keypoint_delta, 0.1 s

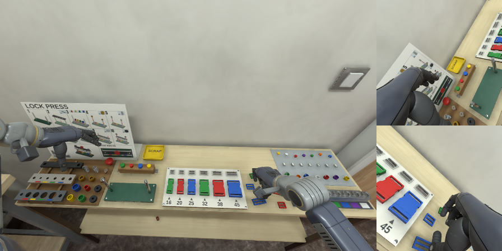R 270 614 284, -1 100 0, -10 0 99, 18, tips 16 24 106, 17 71 108, 6 43 74, -10 40 66, -21 39 60. L -348 436 311, 0 100 0, -54 0 -84, 96, tips 15 12 123, 21 -106 124, 4 -106 125, -13 -107 122, -28 -104 102. Base. Camera 1481, 0 70 71, 100 0 0

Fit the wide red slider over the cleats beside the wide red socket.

R541512505494500500507500500t500500500i500500500m500500500r500500500l500500499 L500500500 B500500500
